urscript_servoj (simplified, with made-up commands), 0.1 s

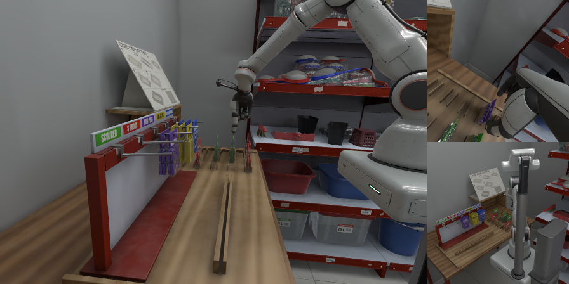R joints 41 32 96 -59 39 76, 526 -505 155, 6 1 -100, 1 -100 -1, 48, tips 21 18 177, 21 114 178, 9 62 105, -14 57 94, -30 56 84. Torso joints 588. Base. Camera 518 644 356, 9 -97 -24, -99 -10 4
servoj([0.7166, 0.5558, 1.6779, -1.0237, 0.6793, 1.3352])
rq_move(164)
set_thumb([0.021, 0.018, 0.177])
set_index([0.021, 0.114, 0.178])
set_middle([0.009, 0.062, 0.105])
set_ring([-0.014, 0.057, 0.094])
set_little([-0.030, 0.056, 0.084])
set_torso([0.588])
set_base([0.000, 0.000, 0.0000])

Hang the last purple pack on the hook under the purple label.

servoj([0.7193, 0.5799, 1.6913, -1.0569, 0.6403, 1.3878])
set_base([0.000, 0.000, -0.0001])
